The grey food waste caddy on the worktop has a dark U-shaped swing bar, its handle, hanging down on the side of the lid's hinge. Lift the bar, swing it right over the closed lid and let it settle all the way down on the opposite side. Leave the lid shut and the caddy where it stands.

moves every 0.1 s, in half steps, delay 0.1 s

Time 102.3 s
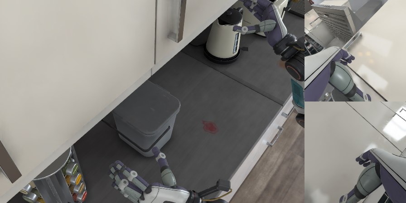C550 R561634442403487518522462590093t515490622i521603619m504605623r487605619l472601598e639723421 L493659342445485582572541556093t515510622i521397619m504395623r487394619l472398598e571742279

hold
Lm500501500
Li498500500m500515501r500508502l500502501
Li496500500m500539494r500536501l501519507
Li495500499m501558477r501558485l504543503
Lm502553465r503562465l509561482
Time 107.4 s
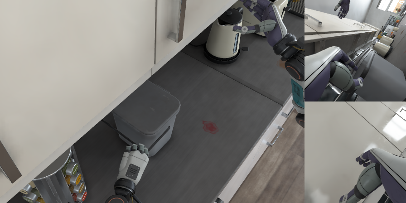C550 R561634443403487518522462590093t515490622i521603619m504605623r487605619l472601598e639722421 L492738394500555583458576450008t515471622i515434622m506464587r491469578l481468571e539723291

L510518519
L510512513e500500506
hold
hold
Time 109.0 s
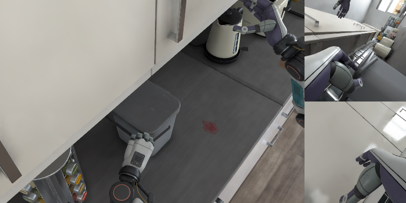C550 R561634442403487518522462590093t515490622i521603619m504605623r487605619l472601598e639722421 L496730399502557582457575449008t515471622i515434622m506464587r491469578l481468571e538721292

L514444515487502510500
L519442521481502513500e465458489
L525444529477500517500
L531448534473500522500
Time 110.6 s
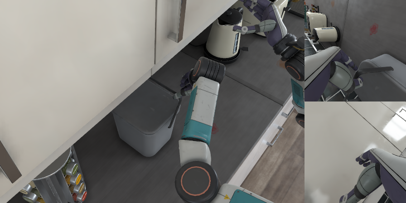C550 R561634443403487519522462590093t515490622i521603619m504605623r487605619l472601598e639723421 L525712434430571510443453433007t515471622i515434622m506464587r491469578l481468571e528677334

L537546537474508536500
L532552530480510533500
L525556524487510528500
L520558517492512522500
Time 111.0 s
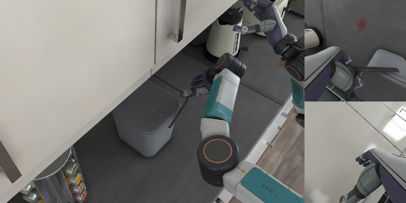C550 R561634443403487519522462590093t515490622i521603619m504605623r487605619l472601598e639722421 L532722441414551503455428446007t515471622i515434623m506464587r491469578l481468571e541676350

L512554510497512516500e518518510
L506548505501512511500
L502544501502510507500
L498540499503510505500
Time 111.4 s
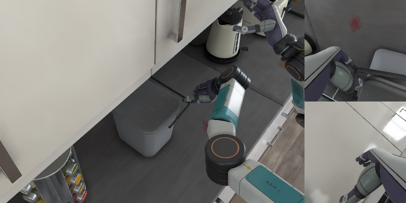C550 R561634443403487518522462590093t515490622i521603619m504605623r487605619l472601598e639722421 L534733444409541510460422452007t515471622i515434623m506464587r491469578l481468571e546680354

L494532498505508504500
L497526497505506504500
L500518497503506503500
L500514497502504501500e498518490
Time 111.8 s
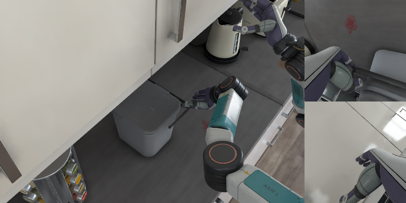C550 R561634442403487518522462590093t515490622i521603619m504605623r487605619l472601598e639722421 L533740444409537516460422452007t515471622i515434623m506464587r491469578l481468571e545685352

hold
hold
hold
hold
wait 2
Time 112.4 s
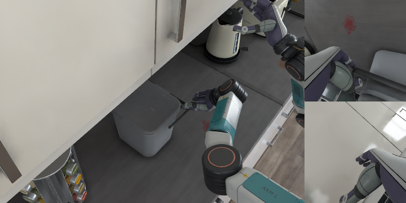C550 R561634443403487518522462590093t515490622i521603619m504605623r487605619l472601598e639722421 L533741444409537517459422452007t515471622i515434623m506464587r491469578l481468571e545687351

L500498497
hold
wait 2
L506500508
L514502515
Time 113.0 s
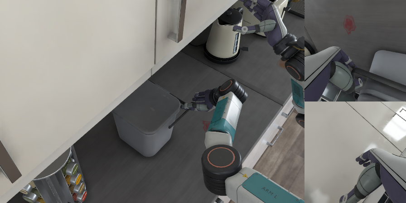C550 R561634442403487518522462590093t515490622i521603619m504605623r487605619l472601598e639723421 L533741443409537517459422452007t515471622i515434623m506464587r491469578l481468571e545687350

L520496514
L521488510
L526478509
L536474507t500504500i500496500
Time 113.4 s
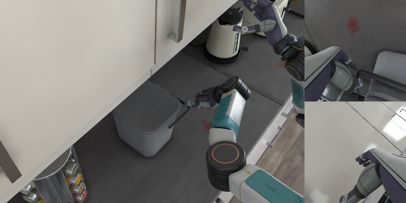C550 R561634443403487518522462590093t515490622i521603619m504605623r487605619l472601598e639723421 L536740446409537517460422452007t515471622i515434623m506464587r491469578l481468571e548687353

L544468501t500508500i500493500
L547464491t500511500i500490500
L551458478t500510500i500490500
L547456466
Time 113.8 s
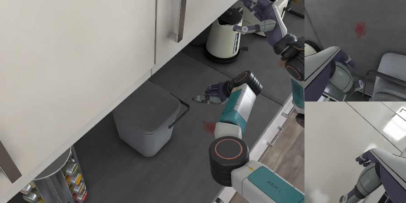C550 R561634443403487518522462590093t515490622i521603619m504605623r487605619l472601598e639723421 L545734447409537517459422452017t515477622i516428623m506463587r491469578l481468571e549684355

L541456461
L537460460
L526470467
L515480476
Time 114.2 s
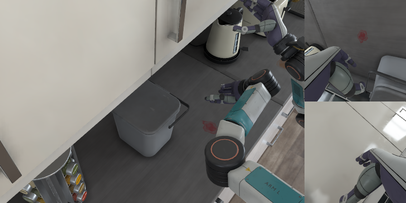C550 R561634442403487518522462590093t515490622i521603619m504605623r487605619l472601598e639723421 L554724439409537517459422452026t515483622i516421623m506464587r491469578l481468571e546681353

L509490487
L504496495
hold
hold
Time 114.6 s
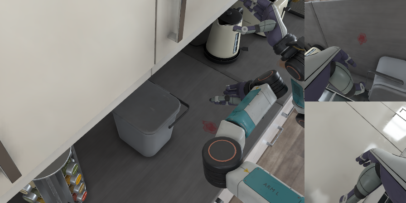C550 R561634443403487518522462590093t515490622i521603619m504605623r487605619l472601598e639723421 L557722435409537517459422452026t515483622i516421623m506464587r491469578l481468571e545681352

hold
hold
hold
hold
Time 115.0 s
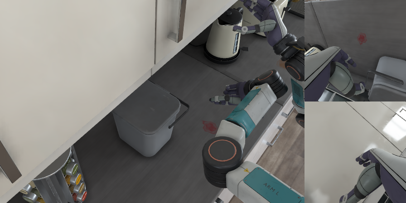C550 R561634442403487518522462590093t515490622i521603619m504605623r487605619l472601598e639723421 L557722436409537517459422452026t515483622i516421623m506464587r491469578l481468571e545681352

hold
hold
hold
hold
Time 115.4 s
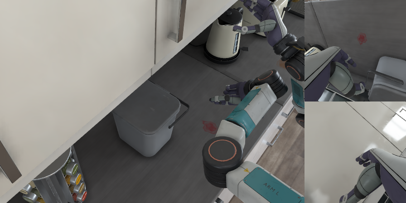C550 R561634443403487518522462590093t515490622i521603619m504605623r487605619l472601598e639723421 L557722436409537517459422452026t515483622i516421623m506464587r491469578l481468571e545681352

done
